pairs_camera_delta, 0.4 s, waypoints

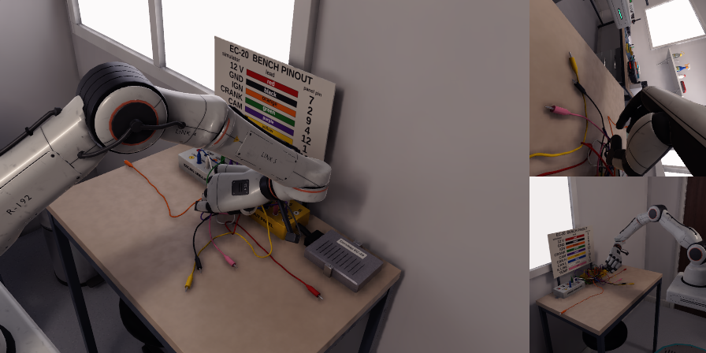R -103 82 1085, -23 26 94, -97 -7 -22, 4, tips 25 48 155, 26 85 157, 9 62 105, -14 57 93, -31 55 85. Base. Camera 778, 6 -82 -57

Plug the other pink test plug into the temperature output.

position x=+5 y=+22 z=-19 rotation rx=-18.8 ry=-6.3 rz=-18.8 grip=+1 thumb thumb_x=+0 thumb_y=-1 thumb_z=+0 index index_x=+0 index_y=+0 index_z=+0 middle middle_x=+0 middle_y=+0 middle_z=+0 ring ring_x=+0 ring_y=+0 ring_z=+0 little little_x=+0 little_y=+0 little_z=+0 | base forward=+0 left=+0 turn_left=+0.0
